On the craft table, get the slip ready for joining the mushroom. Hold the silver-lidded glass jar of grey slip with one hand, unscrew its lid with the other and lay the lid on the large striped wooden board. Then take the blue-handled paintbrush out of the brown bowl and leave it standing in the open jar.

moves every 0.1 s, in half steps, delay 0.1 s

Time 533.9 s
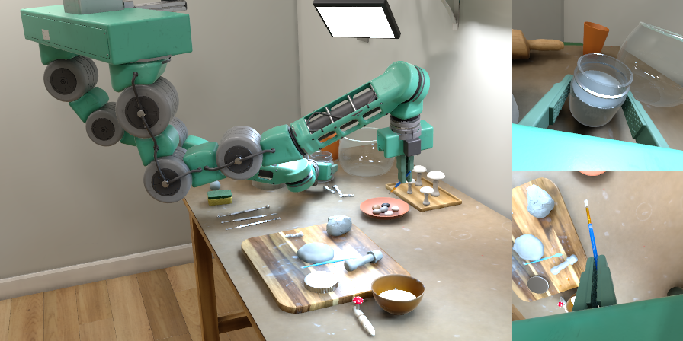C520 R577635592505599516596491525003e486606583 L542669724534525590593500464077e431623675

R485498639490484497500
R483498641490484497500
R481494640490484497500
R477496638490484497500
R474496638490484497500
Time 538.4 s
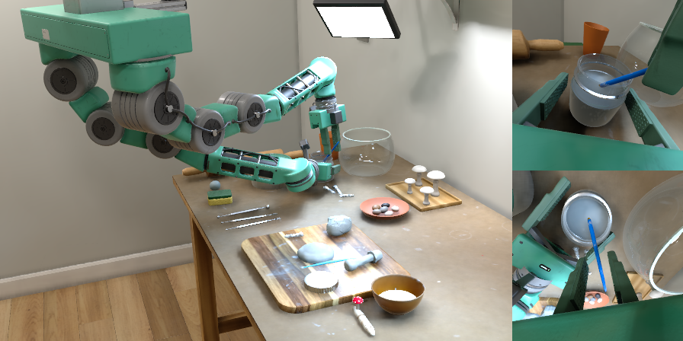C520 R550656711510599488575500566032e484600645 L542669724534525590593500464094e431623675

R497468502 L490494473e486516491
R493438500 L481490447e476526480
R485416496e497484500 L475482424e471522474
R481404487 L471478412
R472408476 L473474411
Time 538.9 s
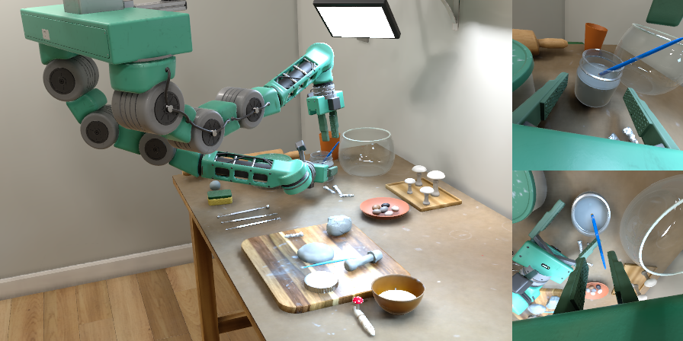C520 R548643711511599488575500566032e484597645 L538666713535525590593500464094e427627672

R470424470 L478476425
R473446470 L484478440
R484470477 L491486464
R492488489 L497492485
Re495474489 L499496498
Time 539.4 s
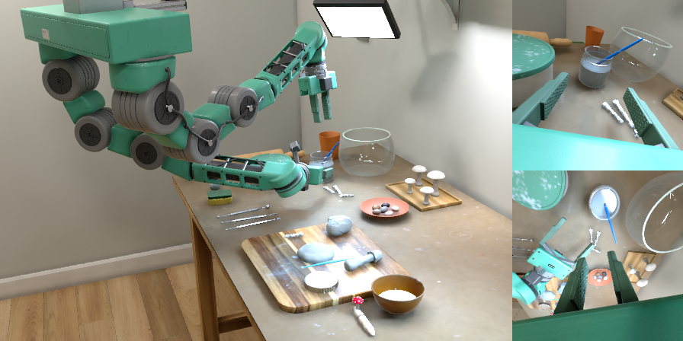C520 R542629705511599489575500566032e480594641 L534661698535525590593500464094e423627666

Re496474491
hold
hold
hold
hold
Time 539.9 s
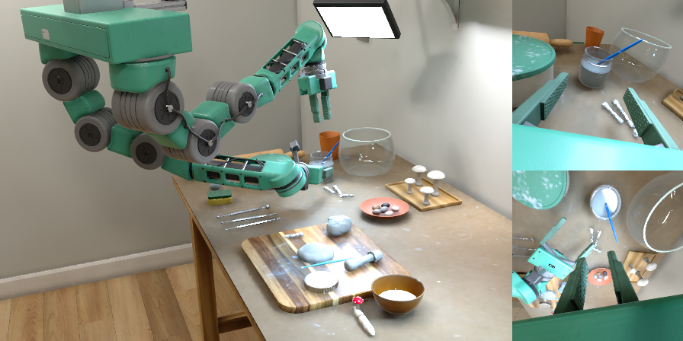C520 R542629705510599488575500566032e480592640 L534661698535525590593500464094e422627666

R500500500
hold
hold
hold
hold
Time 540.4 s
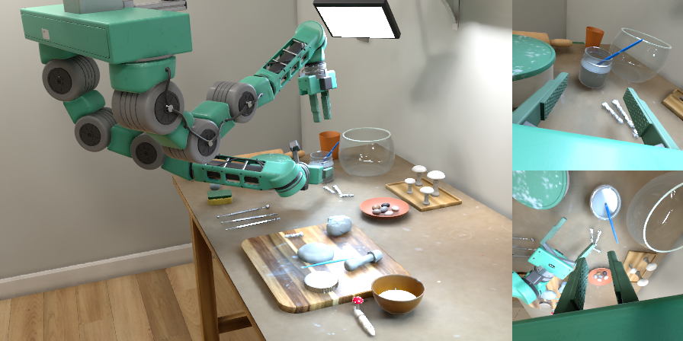C520 R542629705510599488575500566032e480592640 L534661698534525590593500464094e422627666

hold
hold
hold
hold
hold
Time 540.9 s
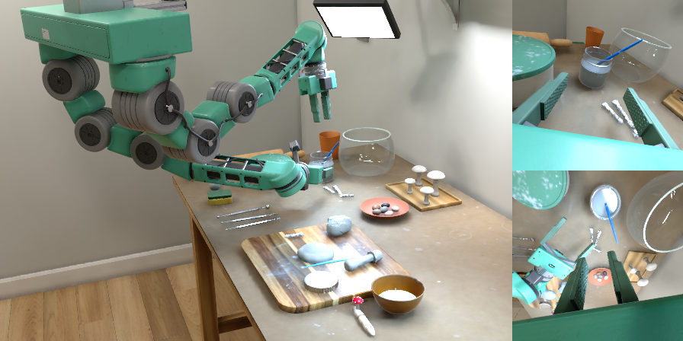C520 R542629705510599488575500566032e480592640 L534661698535525590593500464094e422627666

hold
hold
hold
hold
hold
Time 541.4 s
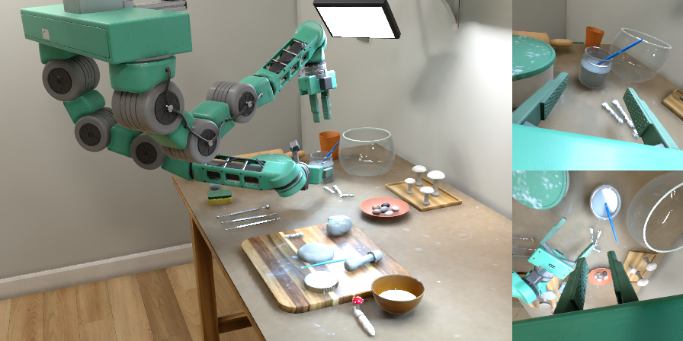C520 R542629705510599488575500566032e480592640 L534661698535525590593500464094e422627666

done
